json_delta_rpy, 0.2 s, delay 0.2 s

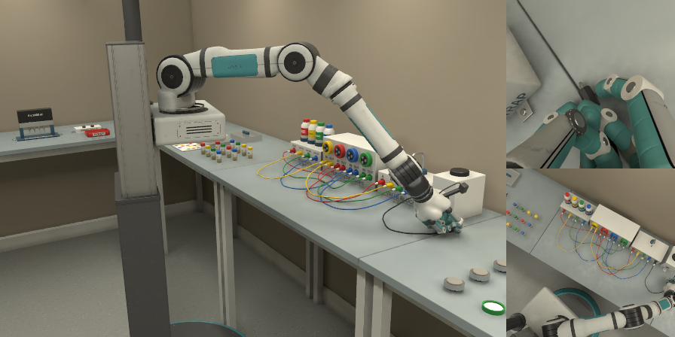R 754 -350 12, 65 5 -76, -76 -6 -65, 17, tips 0 29 96, 21 -7 147, -1 -7 133, 7 -11 113, -21 -7 147. Base. Camera -125 -1477 578, 25 93 -27, 96 -27 -3

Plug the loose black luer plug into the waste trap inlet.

{"arm": {"grip": 0.12, "thumb": {"thumb_x": 0.0, "thumb_y": -0.5, "thumb_z": -1.4}, "index": {"index_x": -4.1, "index_y": 1.1, "index_z": -1.0}, "little": {"little_x": 3.2, "little_y": 1.0, "little_z": 0.0}}}
